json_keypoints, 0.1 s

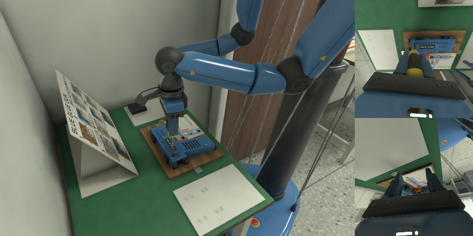R 366 -247 827, 9 49 -87, -98 18 0, 60. L 483 33 965, 0 0 -100, -10 -100 0, 30. Base. Camera 660 542 1432, -28 -73 -62, -93 37 -1
{"right": {"points": [355.9, -306.3, 930.7, 405.7, -254.5, 826.6, 327.0, -239.9, 827.0]}, "left": {"points": [482.8, 33.1, 1085.0, 480.3, 8.4, 965.0, 485.2, 58.1, 965.0]}, "base": [0.0, 0.0, 0.000]}

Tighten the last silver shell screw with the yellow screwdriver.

{"right": {"points": [355.6, -306.2, 930.8, 405.4, -254.4, 826.7, 326.8, -239.9, 827.0]}, "left": {"points": [483.1, 33.1, 1087.7, 485.9, 23.7, 967.7, 480.0, 42.7, 967.7]}, "base": [-0.1, 0.1, 0.000]}
